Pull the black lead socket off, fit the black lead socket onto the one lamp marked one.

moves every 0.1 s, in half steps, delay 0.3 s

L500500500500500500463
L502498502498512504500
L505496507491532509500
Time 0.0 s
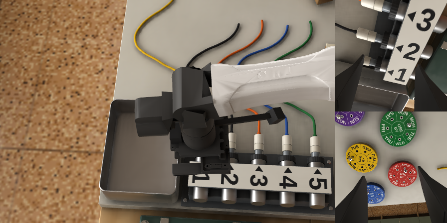C564 R499747493501600499503499400075 L504749346500600501503501400075

L510494515484558516500
L515494524479586522500
L515488532475610529500
L508486533474624535500
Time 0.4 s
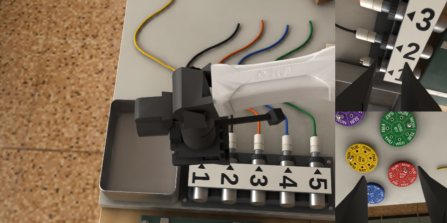C564 R499747493501600499503499400075 L504750346500600500498500400038

L503490528472630537500
L499494526470634537500
L495496528468636537500
L490496531467636539500
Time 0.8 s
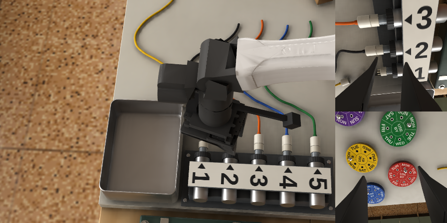C564 R499747493501600499503499400075 L509749352489599494454489412038

L490494537472634537500
L491496543476630536500
L491496545480616534500
L493496545483602530500
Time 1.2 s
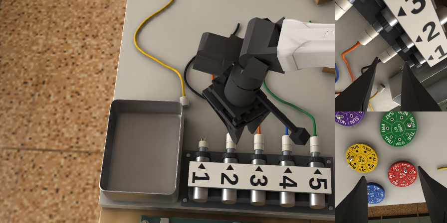C564 R499747493501600499503499400075 L513750357473596494417474451038

L492496539485578524500
L491494529488550519500
L490494519492528515500
L491494511
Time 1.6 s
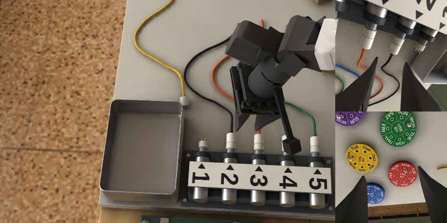C564 R499747493501600499503499400075 L514751362461592502408461498038

hold
hold
L496500500
L492526495498502500500
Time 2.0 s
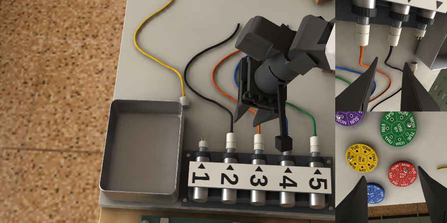C564 R499747493501600499503499400075 L513750363458591504410458505038

L487556490500500496500
L479578486
L472592483
L468590484
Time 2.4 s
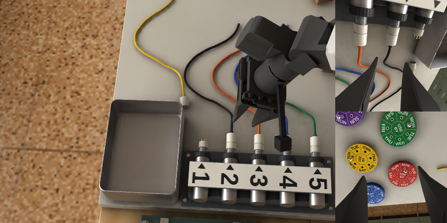C564 R499747493501600499503499400075 L512751363457590504410457505038

L465576492
L466554500
L471538505505504507500
L481528504
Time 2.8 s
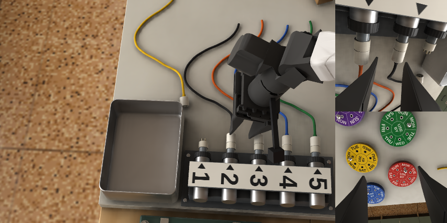C564 R499747493501600499503499400075 L510763360461592502408461504038

hold
hold
L496514500500502500462
hold
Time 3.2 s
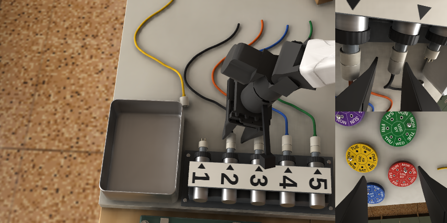C564 R499747493501600499503499400075 L507766361458591504409458505038

hold
hold
hold
hold
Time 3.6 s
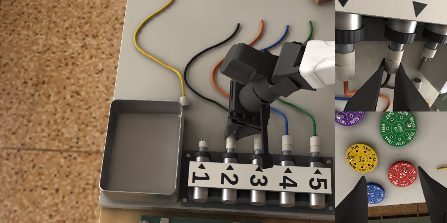C564 R499747493501600499503499400075 L506766363457590506410457506018

L498510554520516498500
L492502610542530501500
L488488658556542502500
L484474691566548505500
L484472697568550506500
L485472684564546505500
L484482621542528503500
L484492530512504503500
L487502440484480500500
L493510423476474499500
hold
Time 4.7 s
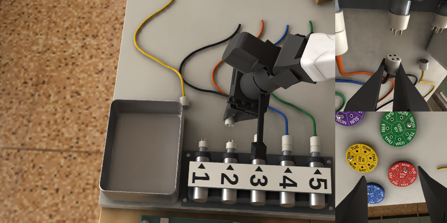C564 R499747493501600499503499400075 L506764379459587528412454511018

hold
hold
L504508484
L504508486494496495500
